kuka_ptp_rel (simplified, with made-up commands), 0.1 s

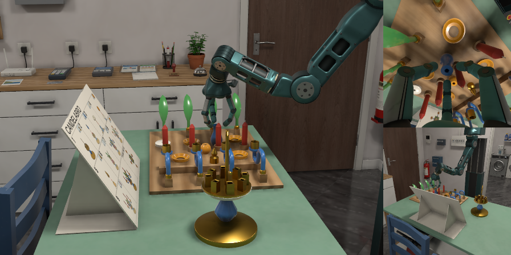R joints 15 27 89 -36 -95 -125, 513 -183 99, 0 0 -100, -17 98 0, 44, tips 0 -30 152, 26 15 152, -26 15 152. Torso joints 780. Base. Camera 718 1241 571, -8 -94 -32, -100 9 -1

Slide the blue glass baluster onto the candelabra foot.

PTP_REL {A1 0.00, A2 -0.12, A3 -0.73, A4 0.03, A5 0.68, A6 0.49}
GRIP(43.6)
